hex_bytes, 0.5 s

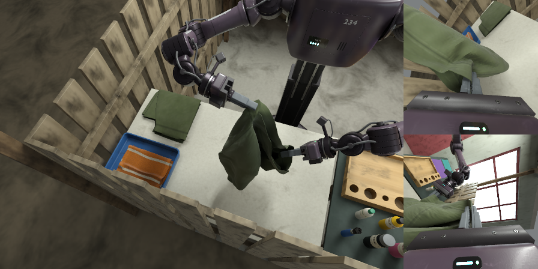R 86 585 378, 87 18 -47, 7 -97 -25, 4. L 216 827 331, -81 57 11, 55 69 46, 2. Base. Camera 1211, -8 89 45, 100 9 0

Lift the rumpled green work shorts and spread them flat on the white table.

7AA7E278C7D07259FFF2B7F971C6AC91A6B5A64FFF800800800
